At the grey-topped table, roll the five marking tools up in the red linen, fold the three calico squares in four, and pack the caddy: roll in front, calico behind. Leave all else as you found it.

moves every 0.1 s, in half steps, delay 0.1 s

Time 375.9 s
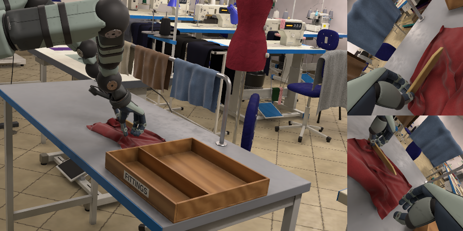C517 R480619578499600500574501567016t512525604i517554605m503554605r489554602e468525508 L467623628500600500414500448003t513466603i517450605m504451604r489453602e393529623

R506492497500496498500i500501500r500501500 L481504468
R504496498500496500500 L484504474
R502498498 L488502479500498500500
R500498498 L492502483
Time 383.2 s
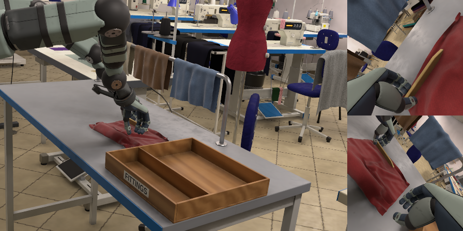C517 R482618578499600500572500570019t512524604i517555605m503555605r489555602e468524506 L475627644501600499413500450017t513475605i518445605m503446605r489445602e395540623

hold
Lt500499500i500501500m500501500r501501500
L498498500t500496499r501502500
Lt501492498i500503499m500502499r500503500
Lt500498500i500502500m500503500r500502500
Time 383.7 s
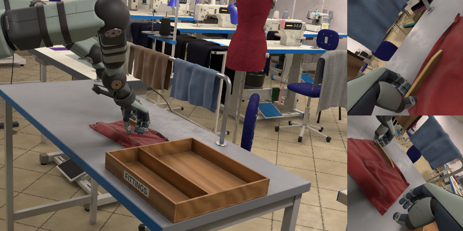C517 R482618578499600500572500570019t512524604i517555605m503555605r489555602e468524506 L475627644501600499413500450013t513472604i517446605m503447605r490447602e395540623

Li500500501m500501500r500502500
Lt500496499i500502500m500501500
Lt500499500i500501500m500502500r500502500
Lt500501500m500501500
Lt500498499i500503499
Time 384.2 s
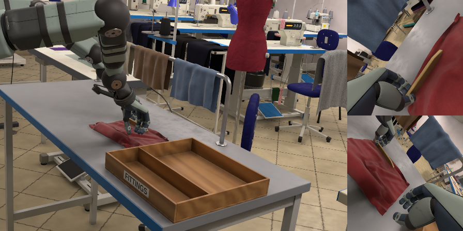C517 R482618578499600500572500570019t512524604i517555605m503555605r489555602e468524506 L475627644501600499413500450008t513469604i517448605m503449605r490449602e395540623

Lt501491497i500506498m500502499
Lt501487496i500507498m500503499
Li500506498r500504500
Lt501491497i500507498m500503498
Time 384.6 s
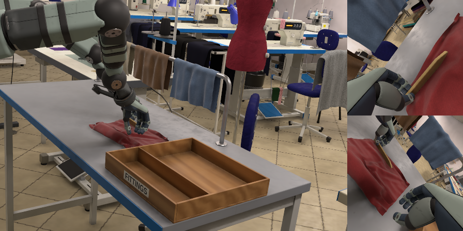C517 R482618578499600500572500570019t512524604i517555605m503555605r489555602e468524506 L475627644501600499413500450004t513467603i518450605m503450605r490450602e395540623

Lm500504498r500504500
Lt501491497i499508498r500502499
Lm500503499
hold
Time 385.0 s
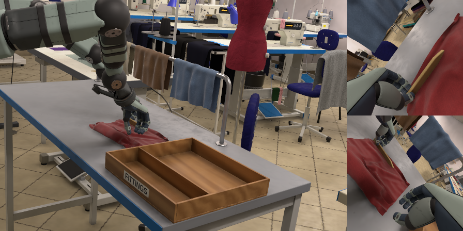C517 R482618578499600500572500570019t512524604i517555605m503555605r489555602e468524506 L475627644501600499413500450004t513467603i518450605m503451604r489452602e395540623

hold
Lt500489496i500508497
hold
hold
L496494500
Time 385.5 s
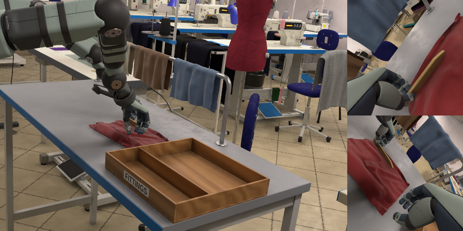C517 R482618578499600500572500570019t512524604i517555605m503555605r489555602e468524506 L475627644501600499413500450003t513467603i518451605m503451604r489452602e395540623

L496490500
L498484500
L498482500
L498480498
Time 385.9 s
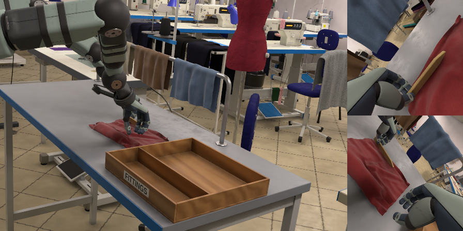C517 R482618578499600500572500570019t512524604i517555605m503555605r489555602e468524506 L475624644501600499413500450003t513467603i518451605m503451604r489452602e394538623

L496478498
L496482500e500498502
L496488500e500506504
hold
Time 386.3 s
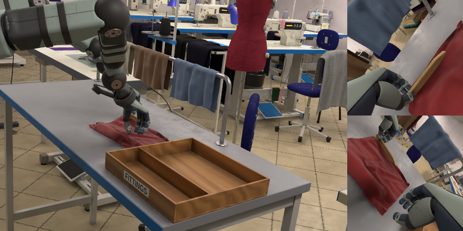C517 R482618578499600500572500570019t512524604i517555605m503555605r489555602e468524506 L475621644501600499413500450003t513467603i518451605m503451604r489452602e393536624

L498496500
hold
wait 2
R501498506
R509498515i500499500m500499500r500499500
